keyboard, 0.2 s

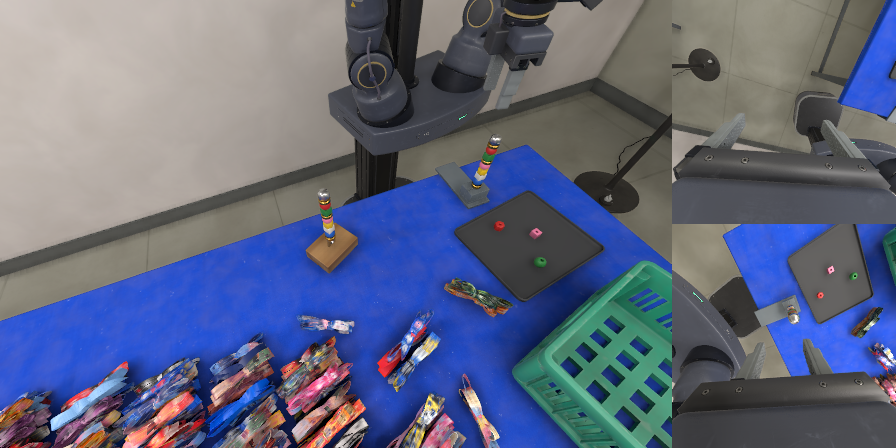R 274 334 534, 0 100 0, 5 0 -100, 54. L 745 284 783, 0 100 0, -86 0 -51, 110. Base. Camera 607, -6 80 59, 100 8 0

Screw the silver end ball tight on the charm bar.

R> a4 r9 w4 z7
